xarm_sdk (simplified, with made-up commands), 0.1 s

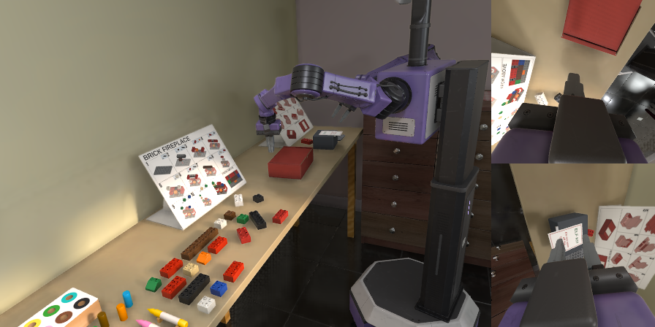R 480 -207 170, 52 24 -82, 74 34 57, 36. L 502 316 163, 6 -13 -99, -91 -42 0, 0. Base. Camera -370 1357 624, 66 -66 -36, -73 -67 -10
right.set_servo_cartesian([480.0, -206.6, 170.1, 145.2, 0.0, 114.8])
right.set_gripper_position(324)
left.set_servo_cartesian([502.1, 315.7, 163.1, 179.9, -8.2, -64.9])
left.set_gripper_position(0)
base.move(0.0, 0.0, 0.0)

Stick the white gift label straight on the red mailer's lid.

right.set_servo_cartesian([479.2, -206.1, 170.0, 145.3, 0.1, 114.8])
left.set_servo_cartesian([502.3, 316.0, 162.9, 179.9, -8.3, -64.9])
base.move(-7.1, 0.3, -4.6)
